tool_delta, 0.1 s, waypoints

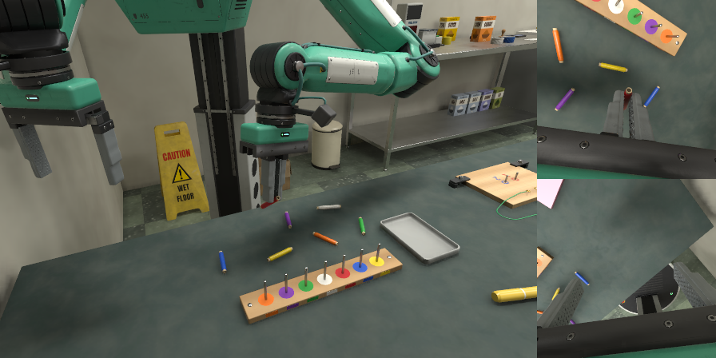R -271 192 401, 0 100 0, -97 0 24, 110. L -5 290 486, -8 97 -21, -78 -20 -60, 8. Camera 421, -2 47 88, 100 4 0

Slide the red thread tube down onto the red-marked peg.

R500500500500500500500 L558477502499534512492
